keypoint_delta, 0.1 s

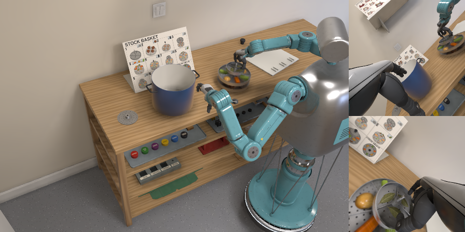R 424 1159 1617, -1 100 3, -35 -3 94, 37, tips 15 11 113, 15 83 114, 6 43 74. L 177 1036 1159, -11 94 32, 31 34 -89, 96, tips 15 12 123, 21 -106 124, 4 -106 125. Base. Camera 2128, 2 70 71, 100 -3 0

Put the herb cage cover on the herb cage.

R500480500502500496498500504t500499500i500500500m500500500 B500500500
